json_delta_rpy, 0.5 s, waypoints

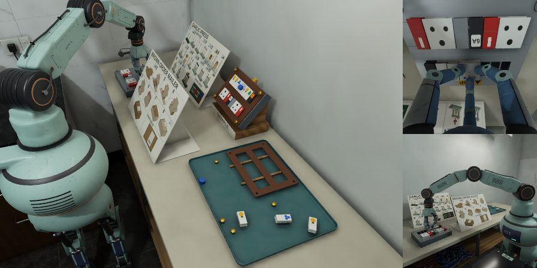R 542 -390 66, 1 0 -100, 93 -38 0, 20, tips 0 -18 146, 16 9 146, -15 9 146. Base. Camera -878 -252 792, 73 -24 -64, -32 -95 0

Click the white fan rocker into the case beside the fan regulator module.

{"arm": {"position": {"x": -30.4, "y": -53.9, "z": 39.9}, "rotation": {"roll": 0.1, "pitch": 0.2, "yaw": -5.9}, "grip": 0.28, "thumb": {"thumb_x": 0.0, "thumb_y": -10.1, "thumb_z": 0.9}, "index": {"index_x": 9.0, "index_y": 5.0, "index_z": 0.7}, "middle": {"middle_x": -9.4, "middle_y": 5.3, "middle_z": 0.7}}}
